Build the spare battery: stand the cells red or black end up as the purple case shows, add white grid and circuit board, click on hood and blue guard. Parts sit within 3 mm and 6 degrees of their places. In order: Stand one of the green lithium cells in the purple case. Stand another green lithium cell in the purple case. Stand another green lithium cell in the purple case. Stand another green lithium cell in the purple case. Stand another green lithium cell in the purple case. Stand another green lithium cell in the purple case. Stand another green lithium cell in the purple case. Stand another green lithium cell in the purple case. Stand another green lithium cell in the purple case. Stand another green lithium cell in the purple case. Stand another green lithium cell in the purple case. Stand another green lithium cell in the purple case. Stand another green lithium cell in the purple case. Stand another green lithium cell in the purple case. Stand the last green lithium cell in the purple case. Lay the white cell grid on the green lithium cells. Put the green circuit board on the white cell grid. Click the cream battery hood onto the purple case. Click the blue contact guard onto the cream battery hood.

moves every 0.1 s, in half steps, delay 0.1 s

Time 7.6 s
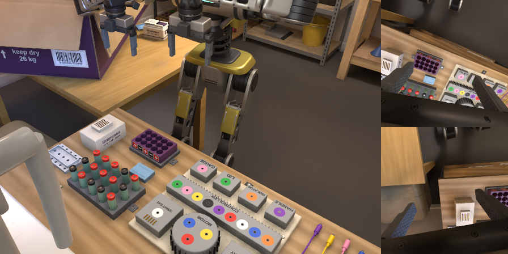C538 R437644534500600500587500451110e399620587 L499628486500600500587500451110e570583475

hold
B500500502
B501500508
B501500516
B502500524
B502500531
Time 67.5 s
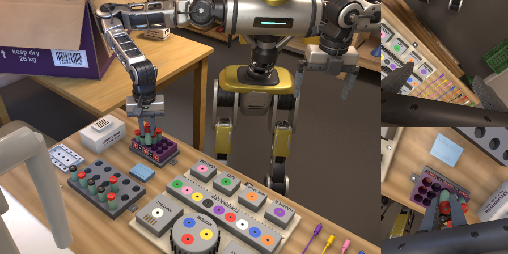C538 R466682463499600500401499489020e434612526 L583628437500600500600500493110e651584456

R500540500
R500534500
R501520503
R500506500
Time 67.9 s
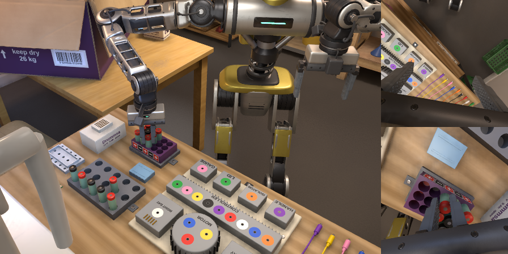C538 R466690463499600500401499489020e435616525 L583628437500600500600500493110e651584456

hold
hold
R500500500500500500510
R500500500500500500508
hold
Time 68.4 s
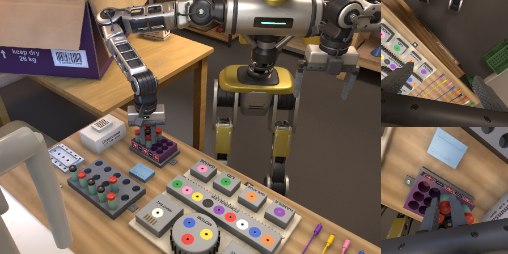C538 R466690463499600500401499489025e435616525 L583628437500600500600500493110e651584456

hold
R499482497500498500500
R496450494500492500500
R480438473500482500506
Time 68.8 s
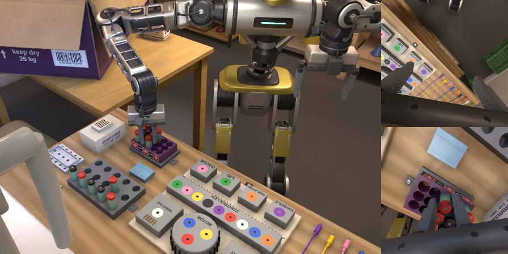C538 R466689463499600500401499489028e434615525 L583628437500600500600500493110e651584456

R459452444500472500500
R442474421500464500500e507538458
R434490414500462500500
R433498411500462500500
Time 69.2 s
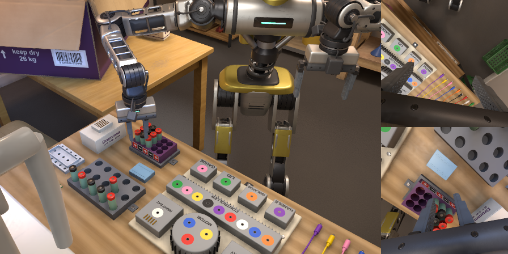C538 R458679453499600500404499470034e435618521 L583628437500600500600500493110e651584456

R433502411500462500500
R432504408500462500500
R431504410499462502500
R435516416499462502500
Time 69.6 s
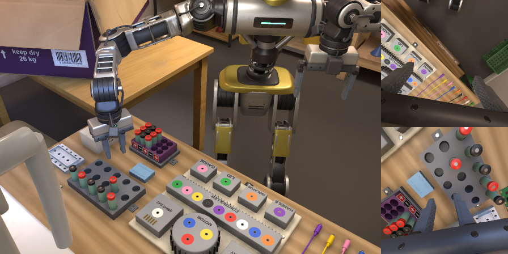C538 R444678434501600500416501445034e440627506 L583628437500600500600500493110e651584456

R441534423499462502500
R455552443499468502500
R477560470499478502500
R492552493499490504500
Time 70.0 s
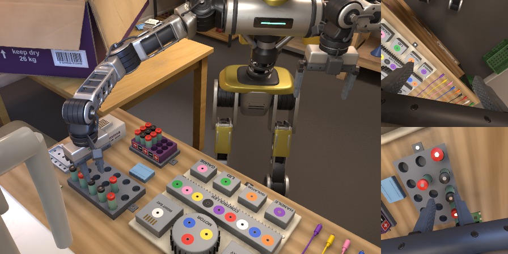C538 R432684418501600501434501425034e449629488 L583628437500600500600500493110e651584456

R497530501499496504500
hold
R498500499
hold
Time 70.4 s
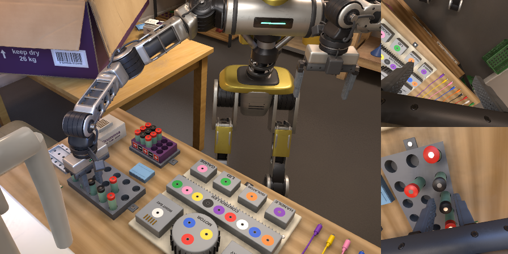C538 R431691417500600500438500422034e451631486 L583628437500600500600500493110e651584456

hold
R500500500500500500481
hold
hold
hold
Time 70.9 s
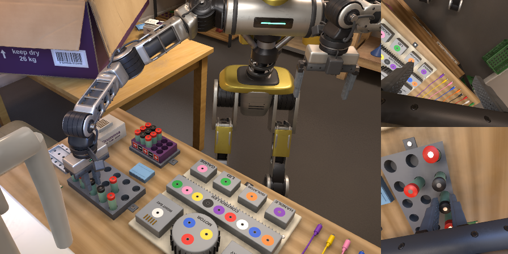C538 R431691417500600500438500422020e451631486 L583628437500600500600500493110e651584456

R500486500
R500454500500500500494
R502422501
R507406505
R520410520
